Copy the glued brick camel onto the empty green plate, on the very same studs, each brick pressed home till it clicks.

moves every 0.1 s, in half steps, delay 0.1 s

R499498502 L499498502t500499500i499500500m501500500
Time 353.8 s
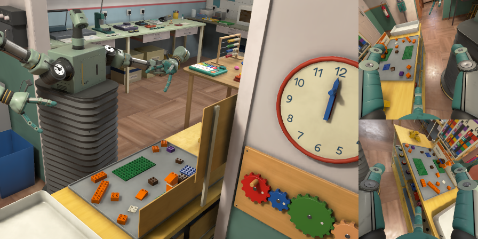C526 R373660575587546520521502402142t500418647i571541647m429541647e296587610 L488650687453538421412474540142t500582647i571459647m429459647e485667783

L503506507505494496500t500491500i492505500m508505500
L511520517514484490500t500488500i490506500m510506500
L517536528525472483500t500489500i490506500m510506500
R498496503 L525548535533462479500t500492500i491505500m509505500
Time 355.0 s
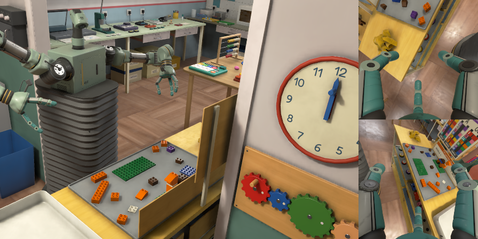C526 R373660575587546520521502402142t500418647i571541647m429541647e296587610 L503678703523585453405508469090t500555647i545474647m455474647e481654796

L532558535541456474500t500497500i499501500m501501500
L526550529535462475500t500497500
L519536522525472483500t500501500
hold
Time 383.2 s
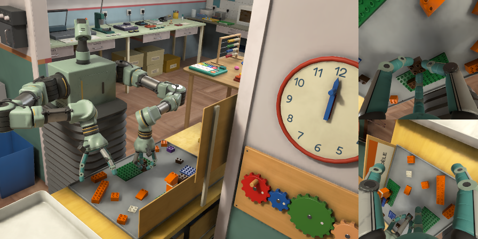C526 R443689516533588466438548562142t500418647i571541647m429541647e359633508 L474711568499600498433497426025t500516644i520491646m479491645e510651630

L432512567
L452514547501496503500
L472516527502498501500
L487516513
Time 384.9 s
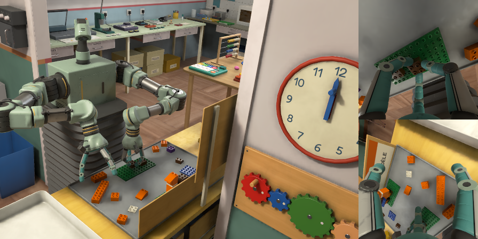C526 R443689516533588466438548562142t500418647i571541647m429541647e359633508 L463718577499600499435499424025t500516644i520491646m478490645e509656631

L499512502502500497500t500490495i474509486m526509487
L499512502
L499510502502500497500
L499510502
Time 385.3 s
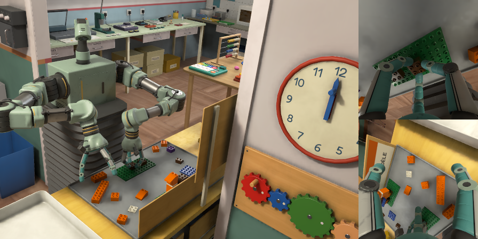C526 R443689516533588466438548562142t500418647i571541647m429541647e359633508 L463720577501600500435501424025t500516644i520491646m478490645e509657630

L499510502
L501510503
hold
hold
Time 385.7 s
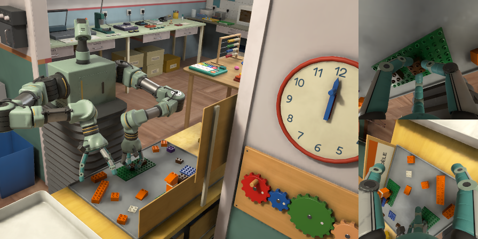C526 R443689516533588466438548562142t500418647i571541647m429541647e359633508 L463721577502600501436502424025t500516644i520491646m479490645e508658629

Li474508486m526508487
hold
hold
L501498503
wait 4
L501498503
Lt500491496i473508486
hold
R502498501t500505500i496498500m504498500 Lt500494497i481507491m518507492
R506500494503504499500t500512500i490494500m510494500 Lt500498499i494502498m506502498
R513504487506508499500t500511500i490494500m510494500 Lt500501500i501500500m499500500
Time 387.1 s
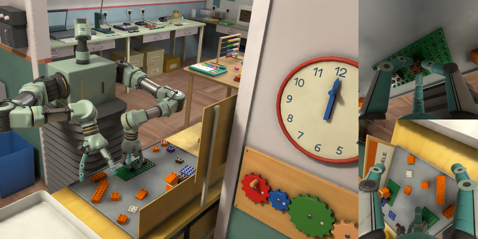C526 R443689516533588466438548562142t500419647i570540647m430540647e359633508 L463721577502600501435502424025t500516644i520491646m478490645e508657629

R518508481509512501500t500509499i491495499m509495499 L499500502500500500500t500502500i502499500m499499500
R523510477512514501500t500506500i491495500m509495500 Lt500503500i502498500m498498500
R527514470516520501500t500505500i490494500m510494500 L501500503t500505500i503497500m497497500
R532518466519528500500t500506500i490494500m510494500 L501492503t500514501i509493500m490492500
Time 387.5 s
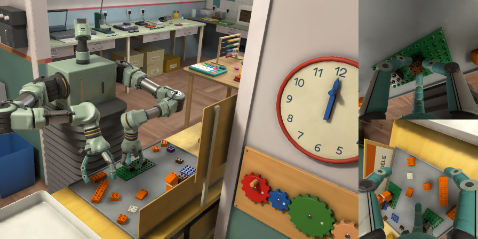C526 R446691512531590469442544569113t500434647i555532647m445532647e362634508 L463721577502600501436502424032t500519644i523489646m476489646e508658629

R533522462522534503500t500507500i490494500m510494500 L499472504t500514502m491493501
R535524461522538503500t500508500i490494500m510494500 L502446504t500511502m496496501
R536524459524540504500t500508500i490494500m510494500 L518414509498498496500i502497500
R536526459526542505500t500508500i491495500m509495500 L539396516494498491500
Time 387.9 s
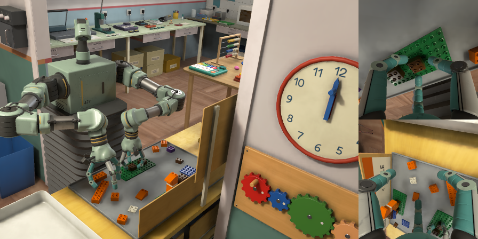C526 R451695506525593474454535582092t500441647i545526647m455526647e367636508 L463718577502600501435502424054t500533646i530484646m468482646e508655629

R535528461524544507500t500508500i496498500m504498500 L574400530490496486500t500502500
R534530463524544507500t500509500i496498500m504498500 L604418542487496484500t500501500
R533534464523546508500i499500500m501500500 L630444550485496483500e555452606
R532536466521544509500t500507499i487493497m513493497 L641462555483496479500e553470619
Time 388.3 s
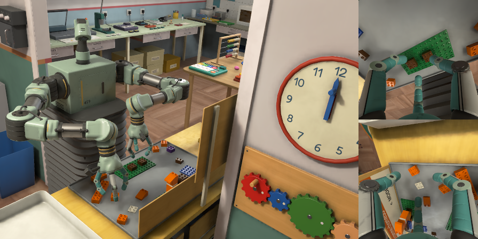C526 R457700500516597483475520595073t500452647i537521647m463521647e377640509 L474703580508600497437503422056t500536646i531482646m469482647e514642636

R527540470519544510500t500503500i499499500m501499500 L646476555481494478500
R522544474517540511500t500509499i491495498m509495498 L646482555482494476500
R519546479515536510500t500502500i505503501m495503501 L646482555481494478500
R515546484513532509500 L646484555481494478500
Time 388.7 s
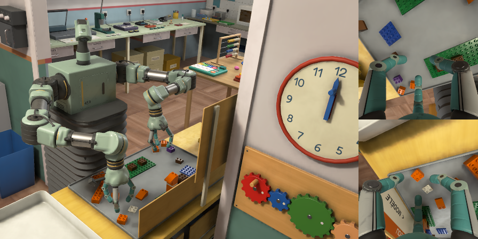C526 R462708494506600494502506600056t500461646i529517646m471517646e390645511 L501697590522597486440502420056t500536646i531482646m469482647e524637662

R510540488510526507500 L647484556481494478500
R507532493506520506500 L646486555483496479500
R502526497504514505500i501500500m499500500 L639488551486496481500
R501522498502510504500 L623494545488498485500
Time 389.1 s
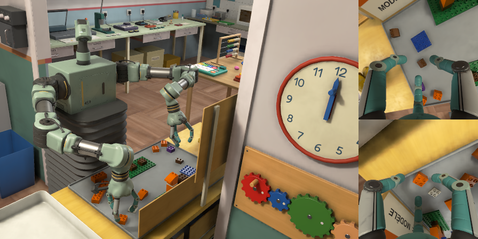C526 R464715492502600499516501599065t500460646i535520647m465520647e395648513 L523695598532592477442500418056t500536646i531482646m469482647e526638678

R498516499 L594502536492498490500
R497506501500504500500 L563508525494498494500
R499500502 L533508512
hold
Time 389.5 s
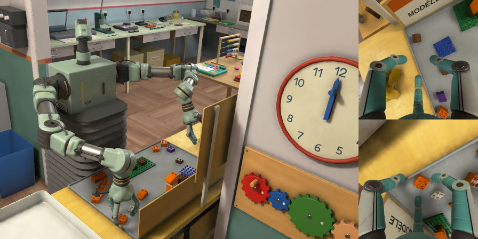C526 R464718491500600500521500598065t500460646i535520647m465520647e397650514 L542695604539588473443499418056t500536646i531482646m469482647e525641691

hold
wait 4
L496498499
hold
hold
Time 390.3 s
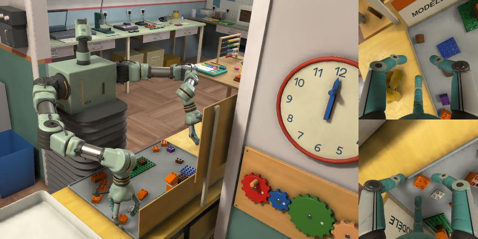C526 R464718491500600500521500598065t500460646i535520647m465520647e397650514 L543696604539588473444499417056t500536646i531482646m469482647e525641691

hold
R497498501i499500500m501500500
R499510502t500509500i492496500m508496500
R499522504t500511500i490494500m510494500
R499528504t500511500i490494500m510494500 L497496501
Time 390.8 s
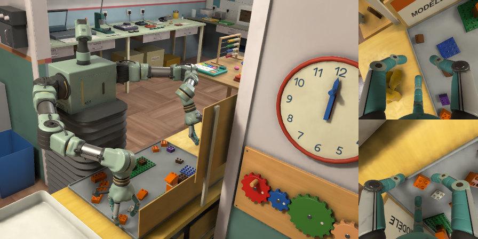C526 R464718491500600500521500598061t500462646i533519647m467519647e397650514 L543696604539588473444499417056t500536646i531482646m469482647e525641691

R498522503t500511500i490494500m510494500
R499512502t500506500i495497500m505497500
Rt500505498i493496497m507496497
Rt500509496i485492493m514492493
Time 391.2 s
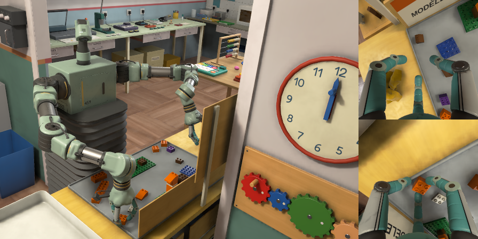C526 R464722491500600500521500598035t500475646i523513647m477513647e398653515 L543696604539588473444499417056t500536646i531482646m469482647e525641691

Rt500516493i478488488m522488488
R497498501t500513494i477488488m523489488 L499498502
hold
Ri478490488
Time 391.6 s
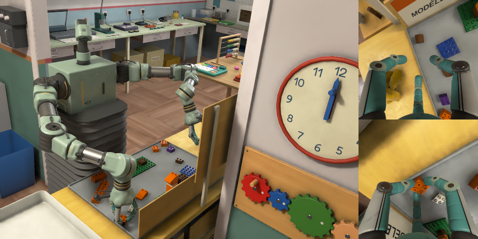C526 R465723492500600500521500598025t500483643i521509645m479508645e398653515 L543696604539588473444499417056t500536646i531482646m469482647e525641691

Rt500508496
R496496499
hold
Rm523492488
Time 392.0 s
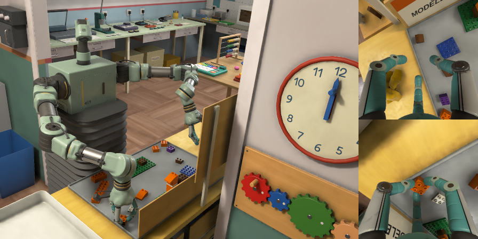C526 R465723492500600500521500598025t500483643i520509645m479508645e398653515 L543696604539588473444499417056t500536646i531482646m469482647e525641691

hold
hold
R496476502500498500500m523493488
R496456509500494500500
R500432533500486500500
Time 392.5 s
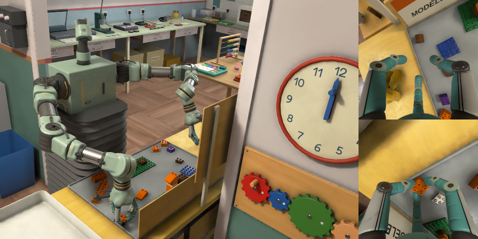C526 R465723492500600500521500598025t500483643i520509645m479508645e398653515 L543696604539588473444499417056t500536646i531482646m469482647e525641691

R504426567500478500500i477491488m523493489
R510436605501468498500
R512454630501460498500i477492488
R514474646501454498500
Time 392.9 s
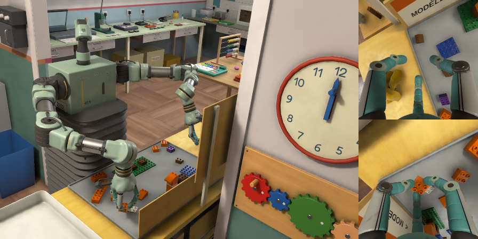C526 R465712500501600500510500599025t500483643i521509645m479508645e395646513 L543696604539588473444499417056t500536646i531482646m469482647e525641691

R515486651501450498500
R516492654502446497500
R516494654502444497500
R514494653502442497500
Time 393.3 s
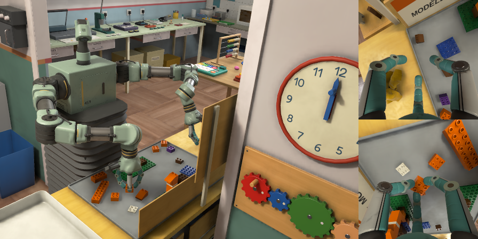C526 R469708528502600500478500598025t500483643i521509645m479508645e399644514 L543696604539588473444499417056t500536646i531482646m469482647e525641691

R515494651502442497500
R513494650502444497500
R515494651501446496500
R515494651501448496500
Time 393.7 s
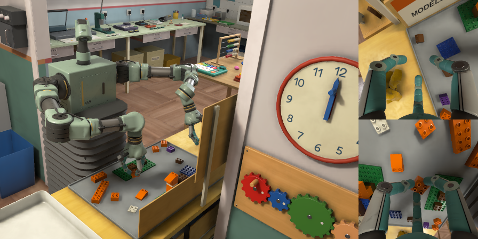C526 R471708550503600502451500587025t500483643i521509645m479508645e406644518 L543696604539588473444499417056t500536646i531482646m469482647e525641691

R515496649499452497500
R513498640501460498500
R511502625501468498500
R507506598501478498500i476493488m523494489
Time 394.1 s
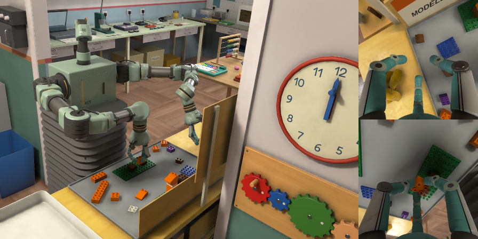C526 R474708578504600503427501568025t500483643i521509645m479508645e423644529 L543696605539588473444499417056t500536646i531482646m469482647e525641691

R505512568501484498500
R502514537500492500500
R499514516
R498512503497500501500t500507497
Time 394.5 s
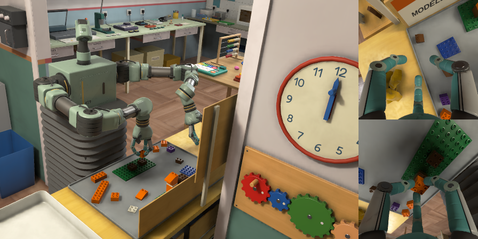C526 R476710589504600503421502561025t500484643i520510645m479508645e428646534 L543696605539588473444499417056t500536646i531482646m469482647e525641691

R497512501
R497508501497500501500
R497504501499500502500
hold
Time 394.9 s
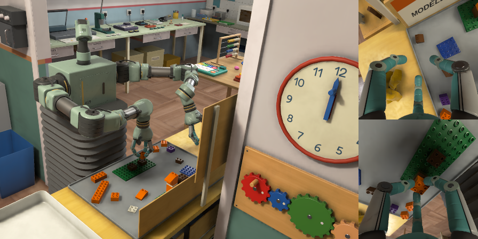C526 R476712589504600502421502561025t500483643i520510645m479508645e429647535 L543696604539588473444499417056t500536646i531482646m469482647e525641691

hold
hold
Rm524494488
hold
R496496499
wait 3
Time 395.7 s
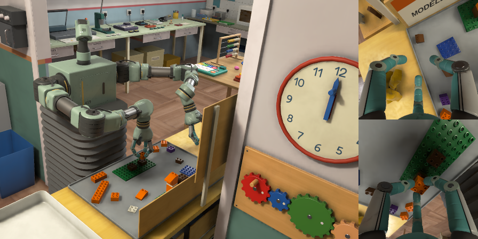C526 R475712589503600502421502561025t500483643i520510645m479508645e429647535 L543696604539588473444499417056t500536646i531482646m469482647e525641691

R498500499499502502500
R498504499501502503500i476493487m524495488
R497508501499502504500
R497510501
R497512501498500503500
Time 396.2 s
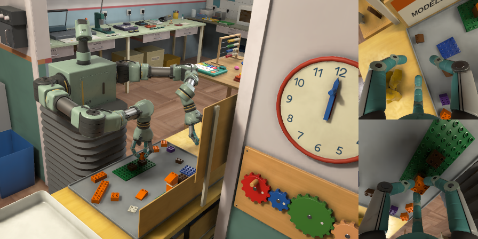C526 R475713589502600502421500562025t500483643i521510645m479508645e429647535 L543696604539588473444499417056t500536646i531482646m469482647e525641691

R498512499496500502500i475493487
R497512501496500502500
R499510502496500502500
R499510502
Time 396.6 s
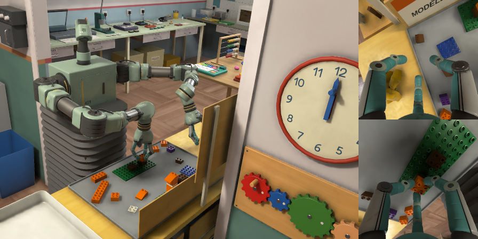C526 R475715589500600500421500562025t500484643i520510645m479508645e430648536 L543696604539588473444499417056t500536646i531482646m469482647e525641691

R497510501
R497510501m524495489
hold
hold
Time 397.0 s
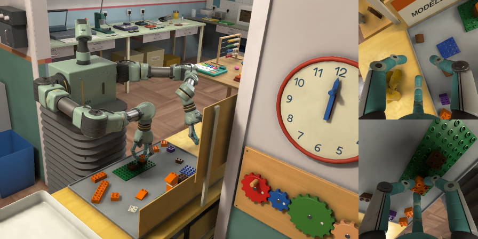C526 R476716589499600499422500562025t500484643i521510645m479508644e431648537 L543696605539588473444499417056t500536646i531482646m469482647e525641691

R497502501
R497496501501500498500i475494488
R496484499504500498500t500506497
R496474499506500494500
Ri475493487
R497486501502502497500
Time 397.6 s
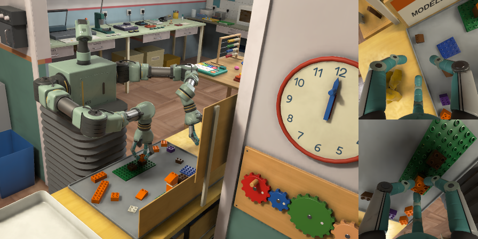C526 R476714589501600501422500562025t500484643i520510645m479509645e429647535 L543696604539588473444499417056t500536646i531482646m469482647e525641691

R497500501500502500500
R499506502499502502500m525494488
R499510502498500503500
R499510502496500502500
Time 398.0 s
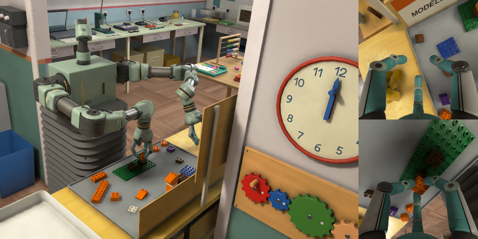C526 R475713589501600502422500563025t500484643i520510645m479509645e429647535 L543696604539588473444499417056t500536646i531482646m469482647e525641691

R497512501496500502500
R497512501
R497512501
R497510501499500502500i474493487
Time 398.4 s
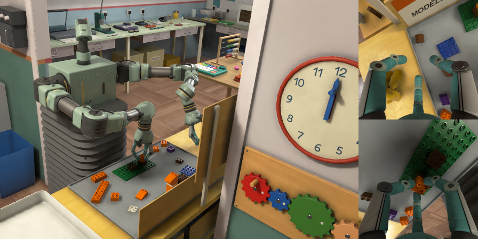C526 R476716590500600500422500563025t500484643i520510645m479509645e431648537 L543696605539588473444499417056t500536646i531482646m469482647e525641691

Ri475493487
hold
hold
R497506501t500509496i471491483m529492485
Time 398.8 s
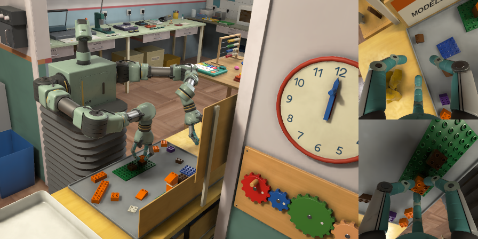C526 R476717590499600499422500563025t500484643i520510645m479509645e431649537 L543696604539588473444499417056t500536646i531482646m469482647e525641691

Rt500512494i467488479m533490481
Rt500513493i466488478m533489479
R497506501
hold
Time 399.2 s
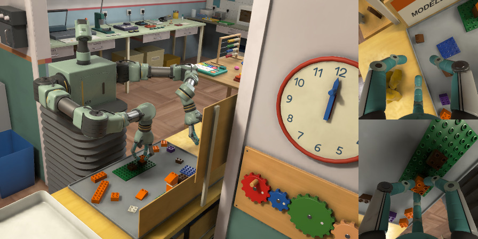C526 R476717589499600499422500563024t500484642i520510645m479508644e431649537 L543696604539588473444499417056t500536646i531482646m469482647e525641691

hold
R497502501t500506497i482493491m518494492
R497500501t500500501i499500500m501500500
R497496501t500499500i501501500m499501500
R497492501t500498500i501501500m498501500
R496476499t500496500i502502500m498502500
R495458497501498498500t500489501i506505500m494505500
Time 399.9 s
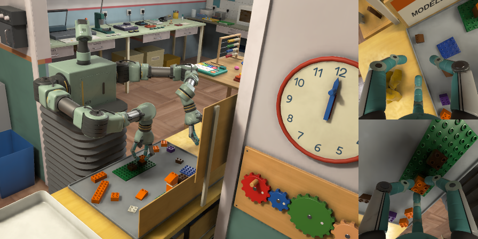C526 R476716590499600499422499563030t500482643i523511645m477509645e431648537 L543696604539588473444499417056t500536646i531482646m469482647e525641691

R488440475501492498500t500482503i513509501m488510501
R478440447500484500500t500483503i510507501m490508502
R467460409500472500500t500489502m493506501
R458488381500464500500t500494501
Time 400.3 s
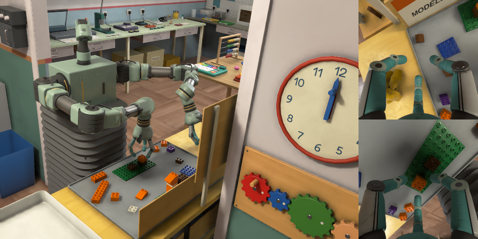C526 R474708585499600499419500558059t500464646i534519646m467518646e429643534 L543696605539588473444499417056t500536646i531482646m469482647e525641691

R454510367500456500500i501501500
R453516361500452500500
R453516361500450500500
R453516361501450498500
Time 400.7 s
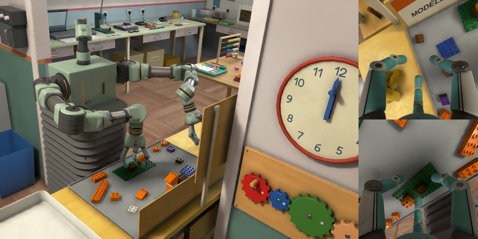C526 R467709563499600499407500536064t500460646i535520646m465520646e414639523 L543696604539588473444499417056t500536646i531482646m469482647e525641691

R452518363501450498500
R452518363500454500500
R455518372500460500500
R460520387500468500500
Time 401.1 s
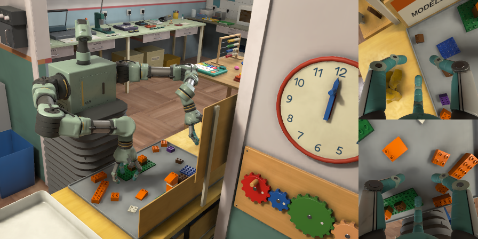C526 R459712540500600500400500509064t500460646i535520646m465520646e397638514 L543696604539588473444499417056t500536646i531482646m469482647e525641691

R470526418498476499500
R481528449498484499500
R489522476
hold
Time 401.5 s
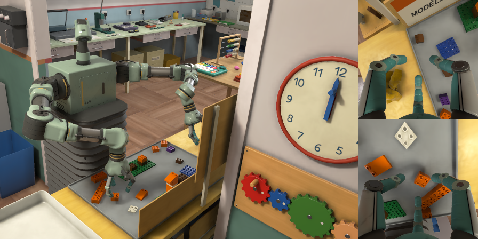C526 R455717526500600500400500496064t500460646i535520646m465520646e388639511 L543696604539588473444499417056t500536646i531482646m469482647e525641691

hold
R499498502500500500500
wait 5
R499498504
hold
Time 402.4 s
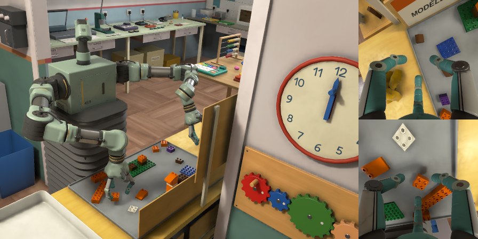C526 R455718525500600500400500495064t500460646i535520646m465520646e388640511 L543696604539588473444499417056t500536646i531482646m469482647e525641691

hold
hold
hold
R497510501t500508500i493496500m507496500
R497524501t500512500i490495500m510495500
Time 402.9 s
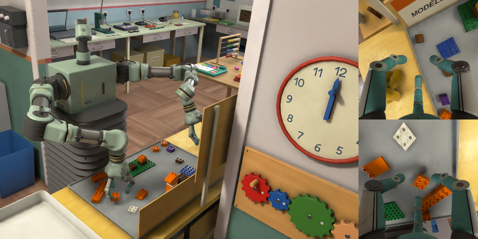C526 R455718526500600500400500495064t500460646i535520646m465520646e388640511 L543696604539588473444499417056t500536646i531482646m469482647e525641691

R497528501t500512500i490495500m510495500
R497522501t500512500i490495500m510495500
R499510502t500507500i491494500m510494500
R499504502t500505500i496498500m504498500
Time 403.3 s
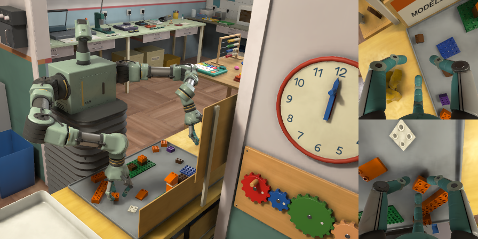C526 R455722525500600500400500495039t500474647i524514646m476514646e388643511 L543696604539588473444499417056t500536646i531482646m469482647e525641691

Rt500501499i498499499m502499499
Rt500507497i490495496m509495496
Rt500513494i482490491m518490491
Rt500516492i476488487m523488487
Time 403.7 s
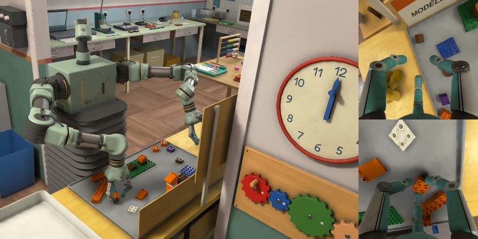C526 R455723526500600500400500495028t500482645i521510646m478511646e389643511 L543696604539588473444499417056t500536646i531482646m469482647e525641691

hold
Rt500511494
R497496501
hold
hold
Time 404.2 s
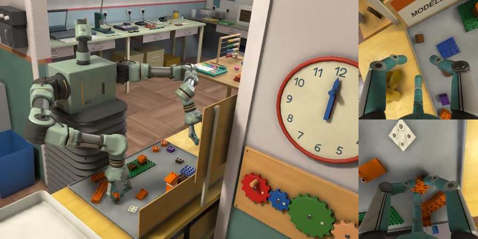C526 R455723526500600500400500495025t500484643i521509645m479509645e389643511 L543696604539588473444499417056t500536646i531482646m469482647e525641691

hold
hold
R498476503500502500500
R499452512500508500500
R507428540501522498500
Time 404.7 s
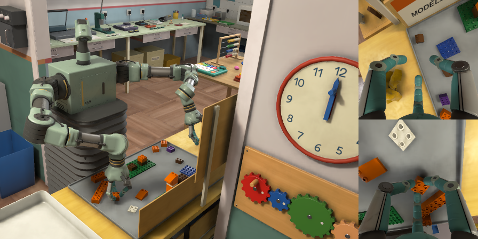C526 R455721526500600500400500495025t500484643i521509645m479509645e388643511 L543696604539588473444499417056t500536646i531482646m469482647e525641691

R514422576503536499500
R519436616506552499500
R526454639506564499500i477491488m523491488
R527476655507570500500
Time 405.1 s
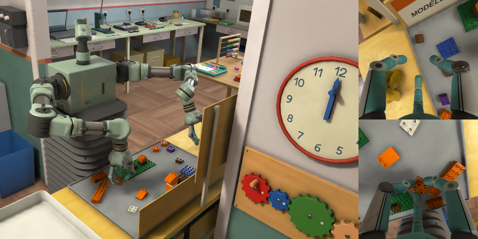C526 R457710538501600502401501517025t500484643i521509645m479509645e391637512 L543696604539588473444499417056t500536646i531482646m469482647e525641691

R528486657507572500500
R527494652507566500500
R524498638507556500500
R519504609504540501500
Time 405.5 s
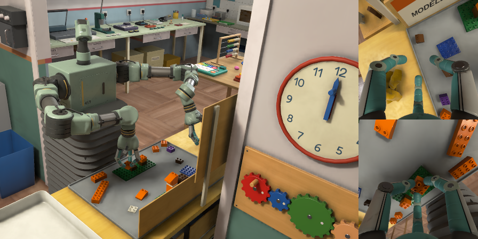C526 R462708564502600504416500554025t500484643i521509645m479509645e404640517 L543696604539588473444499417056t500536646i531482646m469482647e525641691

R511510577504526501500
R506514542502514501500
R500516519499506502500
R499514504
